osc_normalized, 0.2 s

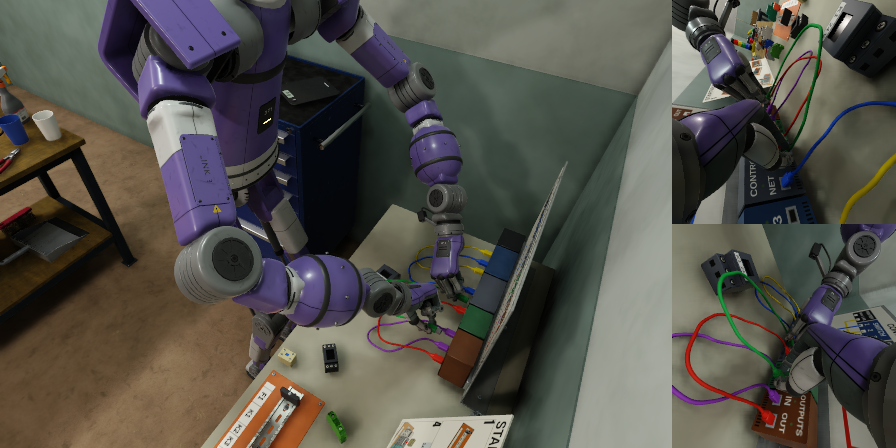R 494 -64 754, 57 2 -82, 1 100 2, 1, tips 15 36 124, 16 58 125, 7 45 63, -10 44 55. L 510 63 730, 57 -2 -82, 0 100 -2, 0, tips 15 -36 124, 16 -57 126, 6 -43 74, -10 -41 66. Base. Camera 562 -591 1526, -36 62 -70, 85 52 2

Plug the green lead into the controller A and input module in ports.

[0.000, 0.000, 0.000, 0.000, 0.000, 0.000, 0.99, 0.000, 0.000, 0.000, 0.000, 0.000, 0.000, 0.000, 0.000, 0.000, 0.000, 0.000, 0.000, 0.000, 0.000, 0.000, 0.000, 0.000, 0.000, 1.00, 0.000, -0.006, -0.003, -0.002, -0.008, 0.000, 0.000, 0.000, 0.000, 0.000, 0.000, 0.000, 0.000, 0.000, 0.000]
